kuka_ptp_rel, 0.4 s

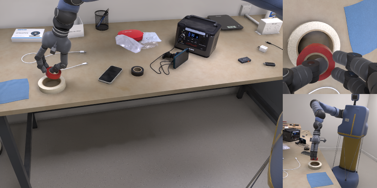R joints 100 12 -114 64 -54 7 120, 1058 26 88, 33 18 -93, 82 43 37, 5, tips 0 -15 177, 15 13 178, -15 13 178. Torso joints 620. Camera 299 666 730, 34 -70 -63, -87 -49 7

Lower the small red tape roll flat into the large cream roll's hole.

PTP_REL {A1 -0.44, A2 -0.63, A3 0.04, A4 -0.80, A5 0.11, A6 -0.06, A7 -0.11}
GRIP(0.0)
